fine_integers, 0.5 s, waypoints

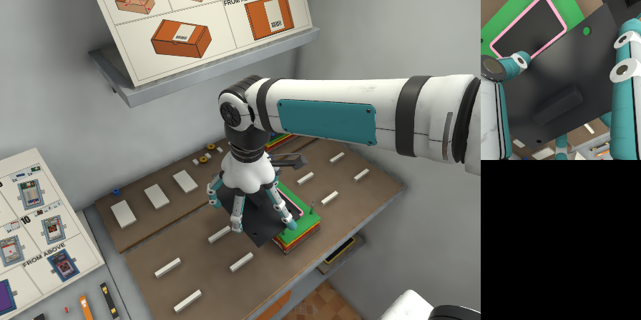R 477 75 149, -1 -1 -100, 1 100 -1, 116, tips 0 -70 146, 101 -33 139, 37 53 147, -37 53 147, -100 -32 140. Base. Camera 186 309 648, 57 -42 -70, -60 -80 -1
47697,7480,14908,-112,-31357,195,11641,0,-6983,14647,10095,-3272,13928,3701,5262,14671,-3725,5261,14663,-9983,-3219,13985,0,0,0

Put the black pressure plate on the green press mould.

47659,-534,12908,33,-31419,90,10171,0,-5203,14646,9951,-3188,14024,2991,4042,14654,-3201,3861,14565,-9398,-3044,14354,6,24,-3
